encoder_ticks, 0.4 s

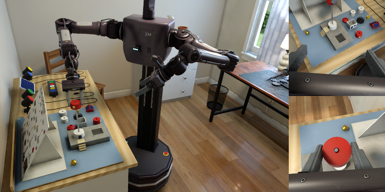R joints 97 63 -108 108 -34 -6 -86, 589 -178 254, 55 42 -72, 61 -79 0, 51. L joints 68 66 -54 112 -62 24 -118, 491 128 364, 17 -75 -63, -98 -19 -4, 110. Torso joints 809. Base. Camera 1403 462 879, -82 -28 -50, -35 94 5
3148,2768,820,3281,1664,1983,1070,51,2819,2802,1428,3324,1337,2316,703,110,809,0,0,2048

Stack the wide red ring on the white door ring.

3057,2723,780,3156,1763,2130,873,41,2819,2803,1428,3324,1337,2316,703,110,809,0,0,2048
